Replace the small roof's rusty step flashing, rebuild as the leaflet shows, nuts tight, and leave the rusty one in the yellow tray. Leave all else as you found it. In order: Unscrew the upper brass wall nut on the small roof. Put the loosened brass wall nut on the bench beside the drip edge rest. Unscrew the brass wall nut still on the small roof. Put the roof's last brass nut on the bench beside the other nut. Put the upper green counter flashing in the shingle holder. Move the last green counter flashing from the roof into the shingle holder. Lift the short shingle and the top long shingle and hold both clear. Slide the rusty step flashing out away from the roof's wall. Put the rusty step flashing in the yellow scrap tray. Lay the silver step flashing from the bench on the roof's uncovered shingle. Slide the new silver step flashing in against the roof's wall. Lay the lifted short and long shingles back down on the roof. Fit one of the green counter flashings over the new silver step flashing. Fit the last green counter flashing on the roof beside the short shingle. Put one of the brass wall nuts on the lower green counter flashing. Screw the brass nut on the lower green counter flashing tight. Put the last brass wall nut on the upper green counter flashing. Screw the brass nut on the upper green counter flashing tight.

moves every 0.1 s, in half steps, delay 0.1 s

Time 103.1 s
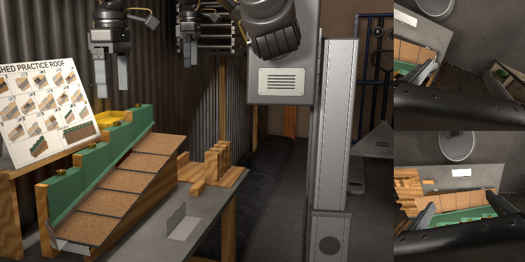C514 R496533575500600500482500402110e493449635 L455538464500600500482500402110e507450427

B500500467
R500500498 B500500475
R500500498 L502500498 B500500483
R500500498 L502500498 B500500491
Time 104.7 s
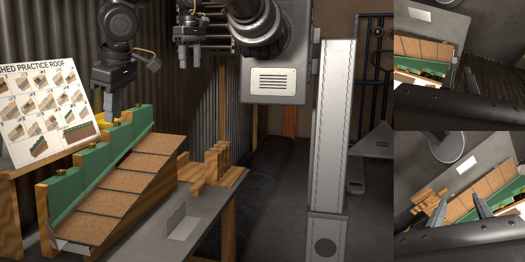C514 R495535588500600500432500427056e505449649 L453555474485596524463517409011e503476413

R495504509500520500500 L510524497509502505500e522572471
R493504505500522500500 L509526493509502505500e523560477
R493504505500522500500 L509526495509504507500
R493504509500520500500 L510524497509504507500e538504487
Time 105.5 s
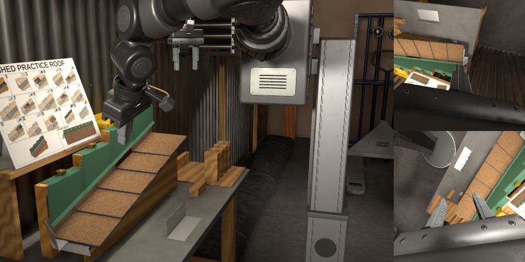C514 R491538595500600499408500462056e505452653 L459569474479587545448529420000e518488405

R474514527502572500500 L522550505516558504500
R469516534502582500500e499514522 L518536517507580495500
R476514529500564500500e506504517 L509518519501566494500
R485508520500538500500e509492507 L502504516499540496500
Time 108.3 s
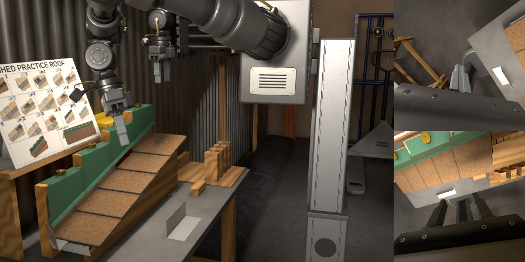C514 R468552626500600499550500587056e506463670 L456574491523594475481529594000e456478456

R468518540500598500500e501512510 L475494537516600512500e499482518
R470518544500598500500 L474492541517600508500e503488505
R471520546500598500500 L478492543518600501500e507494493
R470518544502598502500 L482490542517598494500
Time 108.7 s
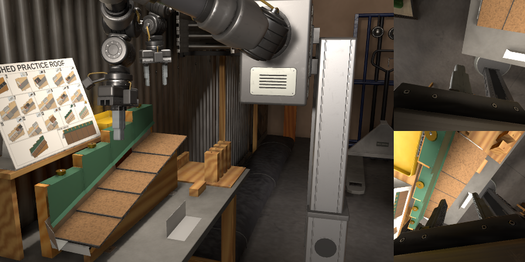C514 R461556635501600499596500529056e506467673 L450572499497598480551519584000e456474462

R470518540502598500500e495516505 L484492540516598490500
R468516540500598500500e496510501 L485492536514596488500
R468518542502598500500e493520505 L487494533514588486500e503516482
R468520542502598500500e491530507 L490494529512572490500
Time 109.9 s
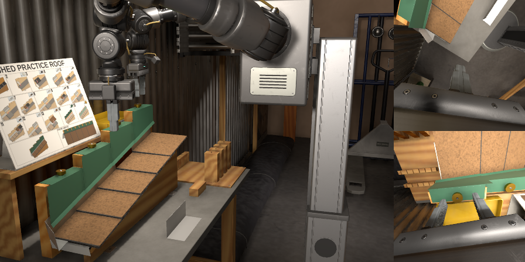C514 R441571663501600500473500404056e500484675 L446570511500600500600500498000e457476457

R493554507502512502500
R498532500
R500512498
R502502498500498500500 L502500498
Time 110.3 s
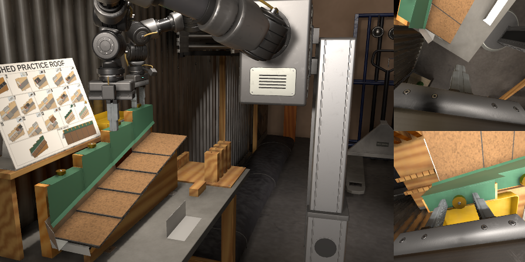C514 R440581664500600500465500407056e497492675 L446570512500600500600500498000e457476457

hold
hold
R497502504498466500460
R495502503498430500460
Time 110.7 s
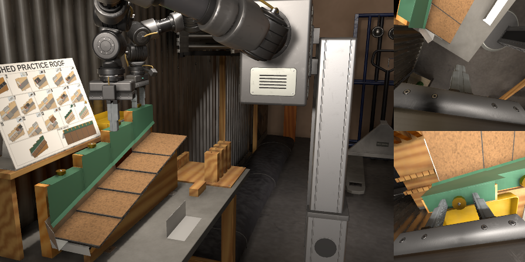C514 R440581664500600500468500405056e497492675 L446570512500600500600500498000e457476457

R496500501500418500460
R500500500500418500500
R500500500500418500460
R500500500500416500500
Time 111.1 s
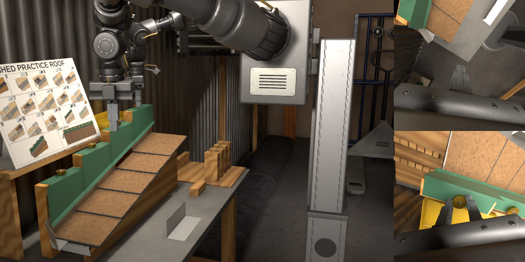C514 R439581665500600500529500404028e497490673 L446570512500600500600500498000e457476457

R500500500500416500500e500500500
R500500500500418500500
R500500500500418500500e502502502
R500500500500424500500
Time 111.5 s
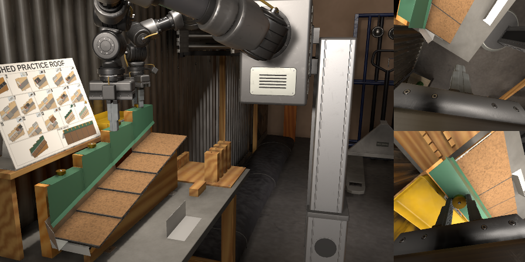C514 R439581665500600500580500440028e497489673 L446570512500600500600500498000e457476457

R500500500500452500500
R500500500500482500500
hold
hold
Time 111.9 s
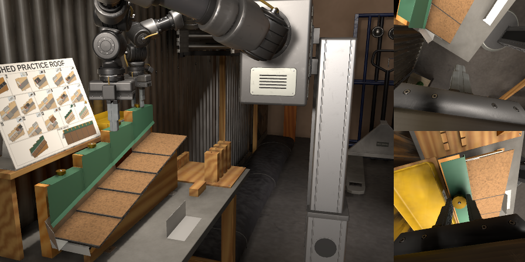C514 R439581665500600500594500465028e497488672 L446570512500600500600500498000e457476457

R502500500500500500510
hold
hold
hold
R504500499
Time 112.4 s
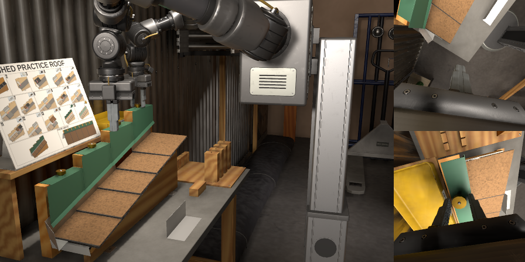C514 R439581665500600500594500465038e497488672 L446570512500600500600500498000e457476457

R509498495
R508498487
R499498476
R505500466
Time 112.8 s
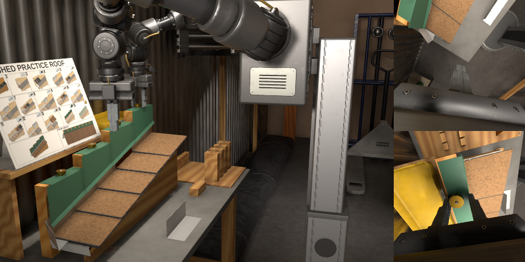C514 R440581663500600500594500465039e497488673 L446570512500600500600500498000e457476457

R519500464
R536498473
R546498488
R541498510
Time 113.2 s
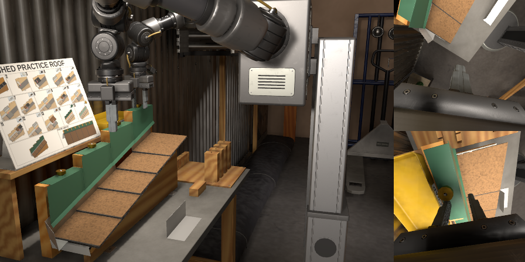C514 R443581657500600500594500466038e498487674 L445570511500600500600500498000e457476457

R530500529
R517502539
R509502540
R497500536
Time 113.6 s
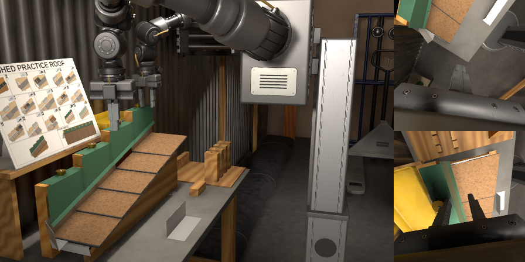C514 R450581662500600500594500466037e503487680 L446569512500600500600500498000e457476457

R481500534
R466500524
R458500508
R461502490
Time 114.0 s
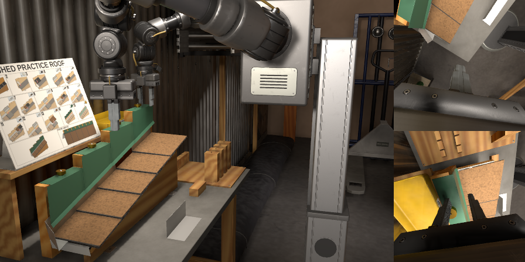C514 R446581668501600500594499465037e502487680 L446569512499600500600501498000e457476457

R468500469
R480500457
R489500452
R502498458
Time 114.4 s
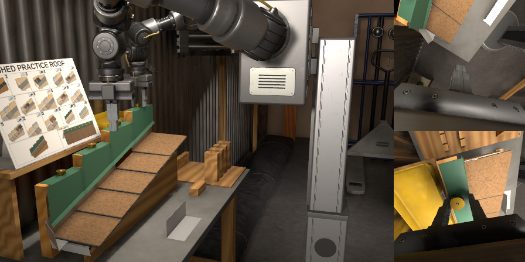C514 R440581663500600500594500465039e498489674 L445570512500600500600500498000e457476457

R519498466
R535498481e514488516
R543498494 L504498503
R539500510
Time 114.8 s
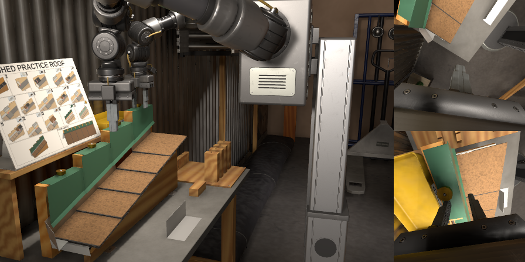C514 R444581657500600500594500466038e498488674 L445570511500600500600500498000e457476457

R530500529
R520500541
R510500546
R499500538
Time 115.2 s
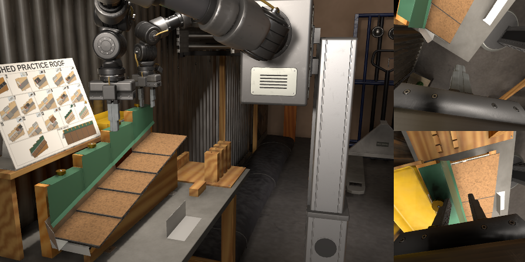C514 R450581662500600500594500466037e503487680 L446570512500600500600500498000e457476457

R481500534
R465500519 L498502498
R459500506
R463502491
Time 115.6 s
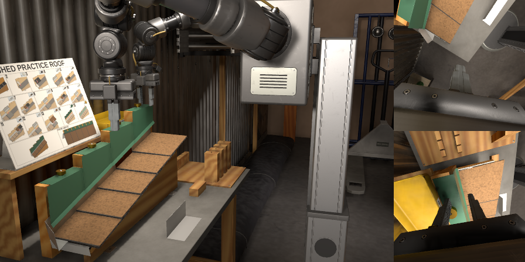C514 R446581668501600500594499465037e502487680 L446570512500600500600500498000e457476457

R470502470 L498500498
R480500457
R489500452
R502498456
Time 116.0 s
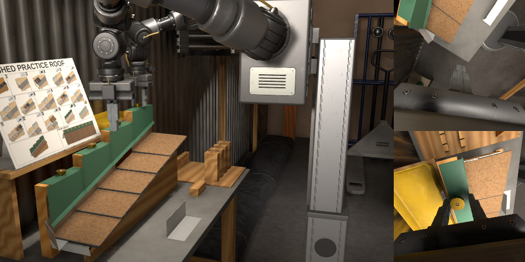C514 R440581664500600500594500465039e498489674 L445570512500600500600500498000e457476457

R519498466
R535498481e514490516 L504498503
R543500494e521486523
R539500510
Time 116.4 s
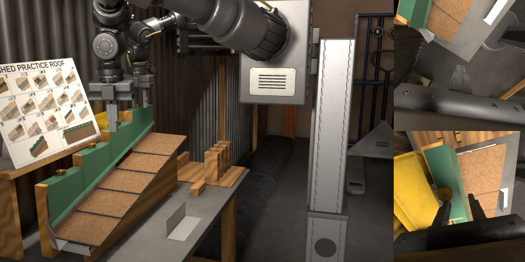C514 R443581657500600500594500466038e498488674 L446570511500600500600500498000e457476456

R532500529 L502498502
R520500543
R510500546
R499500538
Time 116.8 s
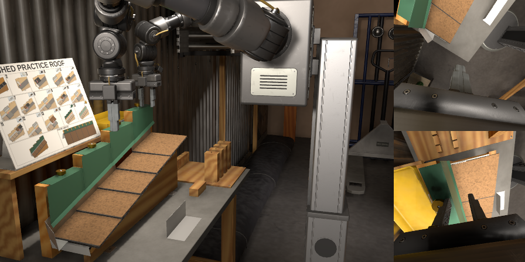C514 R450580662500600499594500466037e503487680 L446570512500600500600500498000e457476457

R481502534
R465502519 L498502498
R459502504
R463500491
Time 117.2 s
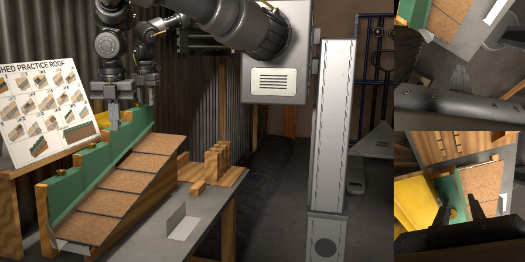C514 R446580668501600500594499465037e503487680 L446569512499600500600501498000e457476457

R470500470
R478500467
R486500482
R490498497
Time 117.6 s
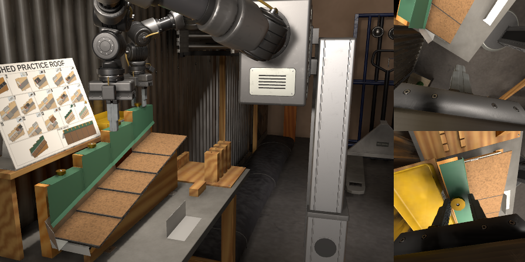C514 R440581664501600500594500465038e498488674 L446570512500600500600500498000e457476457

L502498502
R501502506
L499500504
hold
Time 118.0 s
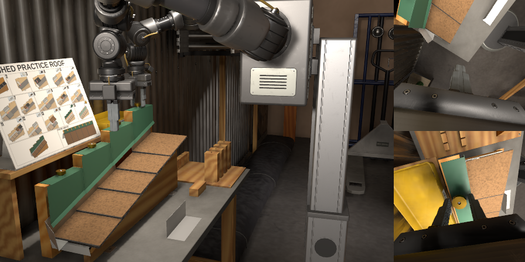C514 R439581665500600500594500465038e497489673 L446570512500600500600500498000e457476457

R501498496500476500462
R501498496500436500500e500494498
R500498500500406500500e500500500
R500500500500396500500
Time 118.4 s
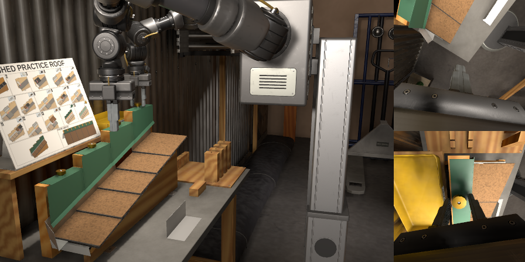C514 R439580664500600500600500497030e497488673 L446570512500600500600500498000e457476457

R500500502500406500500e502500502
R500496500500418500500
R500494500500444500500
R500494500500474500500
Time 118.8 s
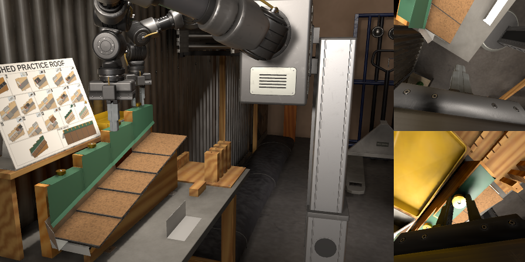C514 R439580665500600500581499559027e497488672 L446570512500600500600500498000e457476457

hold
hold
R502500500500500500500
hold
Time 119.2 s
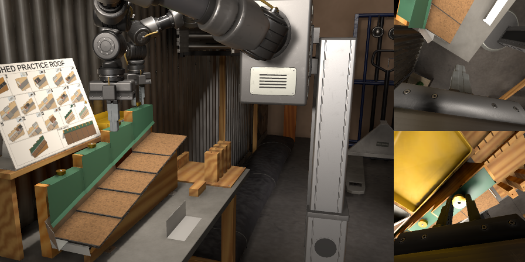C514 R439579665500600500577500564027e497487672 L446570512500600500600500498000e457476457

hold
R500484500
R504468499500502500500
R527460494500512502500
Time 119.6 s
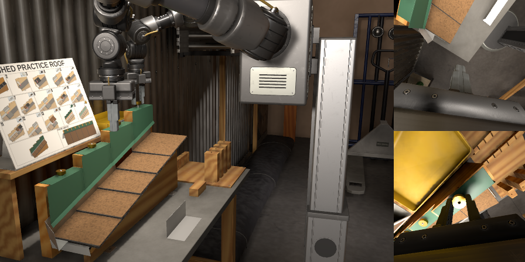C514 R439577665500600500577499564027e497486672 L446570512500600500600500498000e457476457

R556464490500526500500
R593488485500542500500 L502498500
R620514481500552500500
R630524478498558500500e569516572
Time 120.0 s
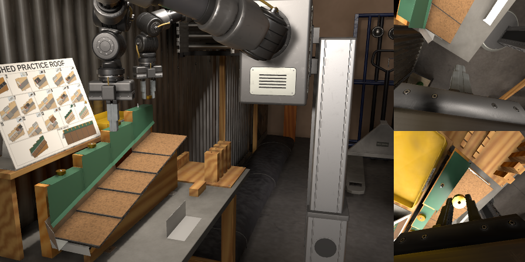C514 R454573662499600501590500544027e506482681 L446570512500600500600500498000e457476457

R629528476498560498500e560518559
R627536475498558498500e554524550
R623546475498556498500e546530543
R615562474498550498500
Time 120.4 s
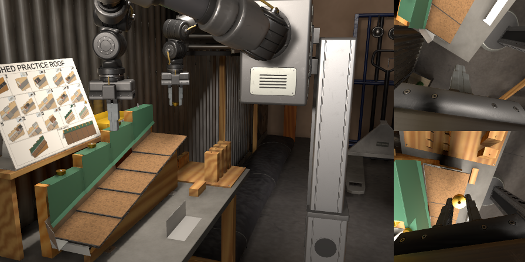C514 R482580657499600500600501501027e520486695 L446570512500600500600500498000e457476457

R604578476500544498500
R583598481500534498500
R563614485500524500500
R542624486498514500500e492596501
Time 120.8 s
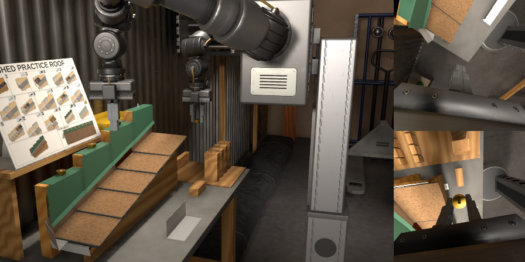C514 R502599652500600500596500472027e523498700 L446569512500600500600500498000e457476457

R528626490500508500500e493598495
R517632494500506500500e495598489
R504632499e500596484
R494632503e501592480
